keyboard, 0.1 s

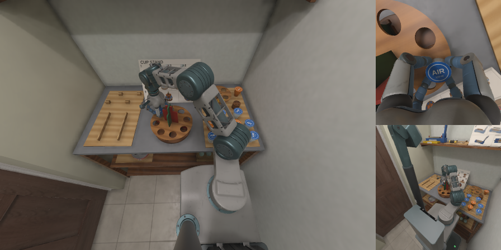R -183 632 515, 0 100 0, -15 0 99, 48, tips 0 -33 157, 33 0 158, 0 35 157, -34 0 157. Base. Camera 732, 0 84 54, 100 0 0

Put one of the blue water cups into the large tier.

> r1 z4 thumb 0 -2 0 index 3 0 0 middle 0 3 0 ring -2 0 0
